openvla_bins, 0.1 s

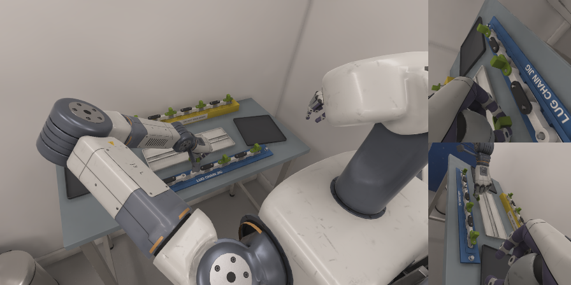R 380 -94 915, -33 70 63, -94 -26 -22, 15, tips 15 26 124, 15 67 125, 6 44 74, -10 40 66, -21 39 59. L -64 61 915, -27 49 83, -85 28 -44, 2, tips 16 -35 124, 16 -59 126, 7 -45 62, -10 -43 56, -22 -42 51. Base. Camera 712, 8 -74 -67

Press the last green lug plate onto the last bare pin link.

128 128 128 128 128 128 38 128 128 128 128 128 128 128 128 128 128 128 128 128 128 128 127 128 126 116 130 123 1 128 128 128 128 128 128 128 128 128 128 128 128 128 128 128 128 128 128
